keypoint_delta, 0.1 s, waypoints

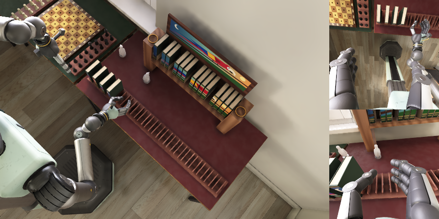R -148 1394 485, 61 42 67, 74 0 -67, 32, tips 0 -26 145, 23 24 147, 0 24 147, -23 24 147. L -415 1045 552, 0 100 0, 74 0 -67, 126, tips 0 76 145, 23 -74 147, 0 -74 147, -23 -74 147. Base. Camera 1552, 6 95 30, 100 -6 0

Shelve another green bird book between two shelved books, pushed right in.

R404521520504500496497500502t500500500i500500500m500500500r500499500 L500500500500500500500500500 B500500500
